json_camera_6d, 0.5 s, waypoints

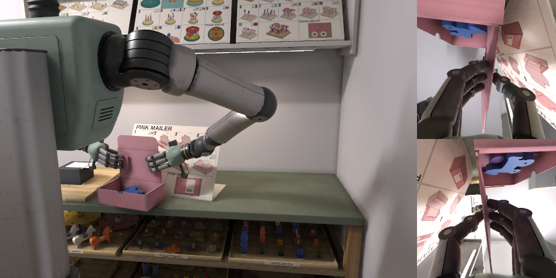R -222 95 1317, -89 30 34, -28 21 -94, 7, tips 0 -14 143, 23 10 146, 0 11 144, -23 12 145. L -357 89 1367, 90 38 -22, 32 -20 93, 5, tips 0 16 144, 23 -4 147, 0 -6 144, -23 -9 144. Base. Camera 508, -2 -98 -21
{"right": {"position": [-0.222, 0.095, 1.317], "rotation": [0.347, 0.932, 0.101, -0.284, 0.207, -0.936], "gripper": 0.007, "thumb": [0.000, -0.014, 0.143], "index": [0.023, 0.010, 0.146], "middle": [0.000, 0.011, 0.144], "ring": [-0.023, 0.012, 0.145]}, "left": {"position": [-0.357, 0.089, 1.367], "rotation": [-0.306, 0.904, 0.299, 0.316, -0.200, 0.928], "gripper": 0.005, "thumb": [0.000, 0.016, 0.144], "index": [0.023, -0.004, 0.147], "middle": [0.000, -0.006, 0.144], "ring": [-0.023, -0.009, 0.144]}, "base": [0.000, 0.000, 0.000]}

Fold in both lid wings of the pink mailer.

{"right": {"position": [-0.223, 0.095, 1.317], "rotation": [0.346, 0.933, 0.100, -0.283, 0.206, -0.937], "gripper": 0.048, "thumb": [0.000, -0.037, 0.144], "index": [0.023, 0.032, 0.146], "middle": [0.000, 0.031, 0.146], "ring": [-0.023, 0.036, 0.146]}, "left": {"position": [-0.356, 0.089, 1.366], "rotation": [-0.304, 0.904, 0.300, 0.316, -0.201, 0.927], "gripper": 0.048, "thumb": [0.000, 0.040, 0.144], "index": [0.023, -0.029, 0.146], "middle": [0.000, -0.029, 0.146], "ring": [-0.023, -0.036, 0.146]}, "base": [0.000, 0.000, 0.000]}
